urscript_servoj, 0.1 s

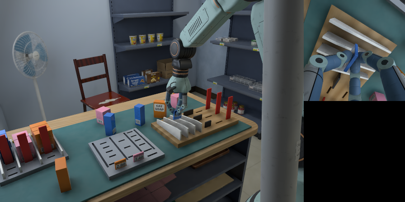R joints 3 10 112 7 48 -4, 415 1 981, 2 8 -100, 100 -6 2, 2, tips 0 -12 146, 6 4 145, -5 4 145. Torso joints 247. Base. Camera -195 536 1378, 76 -52 -40, -57 -82 -3
servoj([0.0483, 0.1717, 1.9610, 0.1218, 0.8357, -0.0733])
rq_move(252)
set_thumb([0.000, -0.012, 0.146])
set_index([0.006, 0.004, 0.145])
set_middle([-0.005, 0.004, 0.145])
set_torso([0.247])
set_base([0.000, 0.000, 0.0000])

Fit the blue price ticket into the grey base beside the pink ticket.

servoj([-0.0543, 0.1345, 2.0195, 0.1433, 0.8113, 0.0119])
rq_move(248)
set_thumb([0.000, 0.003, 0.138])
set_index([-0.011, -0.007, 0.133])
set_middle([0.011, -0.007, 0.133])
